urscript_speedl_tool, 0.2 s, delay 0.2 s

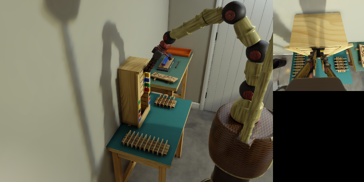R 65 784 1425, -46 87 18, 37 1 93, 14. Base. Camera 1268, -2 56 82, 100 3 0

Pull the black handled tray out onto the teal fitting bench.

speedl(in_tool([-0.075, 0.001, -0.042, 0.00, -0.01, 0.00]), a=5)
rq_move(255)
set_base([0.000, 0.000, 0.00])
